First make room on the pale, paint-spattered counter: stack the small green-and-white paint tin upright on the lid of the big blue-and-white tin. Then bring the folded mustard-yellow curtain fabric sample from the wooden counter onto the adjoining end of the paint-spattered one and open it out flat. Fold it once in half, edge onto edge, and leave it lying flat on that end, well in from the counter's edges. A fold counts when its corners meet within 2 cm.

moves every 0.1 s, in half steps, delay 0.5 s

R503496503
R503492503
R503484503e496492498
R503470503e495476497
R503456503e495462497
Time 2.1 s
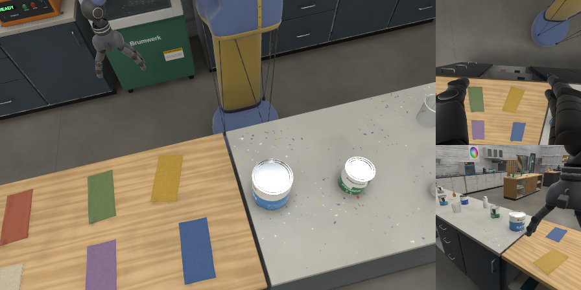C556 R380706489500600500597500522152t500408677i515590678m485590678e347594592

R503446503e499458498
R503444503e500458500
R503448503e499460498
R503452503e497460497
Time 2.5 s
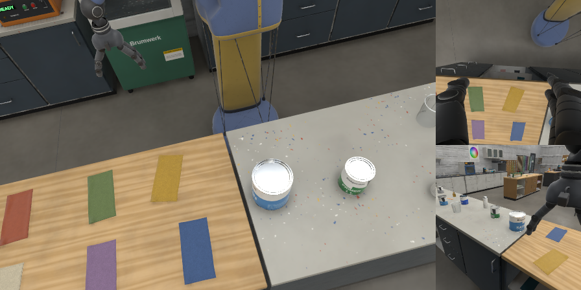C556 R380703489500600500597500522152t500408677i515590678m485590678e347593592

R503454503e496462498
R503454503e496462498
R503456503e495464497
R503456503e495462497
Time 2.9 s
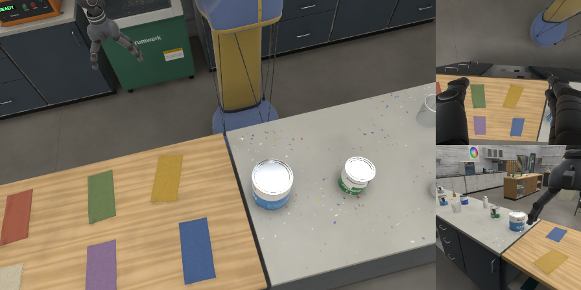C556 R380694489500600500597500522152t500408677i515590678m485590678e348583592

R503454503e497460497
R503454503e497462497
R503456503e496464498
R503462503e493468495
